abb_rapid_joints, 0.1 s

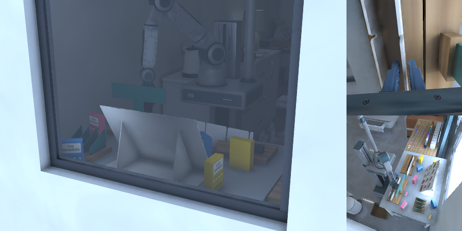R joints 37 41 -2 133 13 6 -141, 335 -219 856, 0 0 -100, 100 -2 0, 15. Torso joints 612. Base. Camera 2128 885 1507, -84 -45 -29, -47 88 -1
MoveAbsJ [37.0,41.1,-1.8,133.1,13.4,6.0,-140.6], vmax, fine, tool0;
g_MoveTo 14.6;
Set_torso [612.0];
Set_base [0.0,0.0,0.0];

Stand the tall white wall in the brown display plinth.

MoveAbsJ [36.5,39.0,-2.4,133.7,13.2,7.5,-140.2], vmax, fine, tool0;
Set_base [0.1,0.0,0.0];
